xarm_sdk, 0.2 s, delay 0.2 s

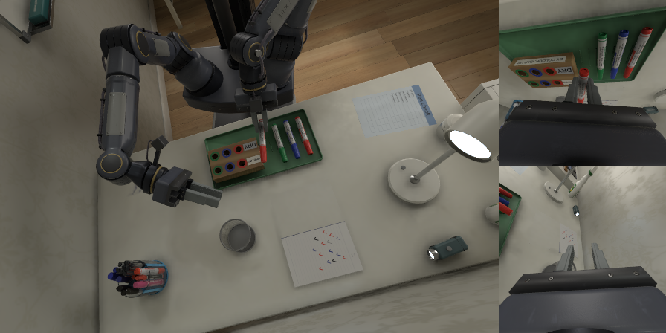R 642 64 222, 21 93 -31, 59 13 80, 34. L 397 142 98, 44 5 -90, -9 100 1, 15. Base. Camera 776 246 774, -35 -18 -92, -6 98 -17
right.set_servo_cartesian([641.9, 64.4, 222.4, 111.3, -31.2, 155.7])
right.set_gripper_position(260)
left.set_servo_cartesian([396.7, 142.4, 97.8, 179.3, 26.5, -175.3])
left.set_gripper_position(119)
base.move(0.0, 0.0, 0.0)

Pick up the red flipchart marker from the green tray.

left.set_servo_cartesian([444.8, 156.0, 113.0, 177.2, 29.0, -194.3])
left.set_gripper_position(0)
base.move(0.0, -0.1, 0.0)
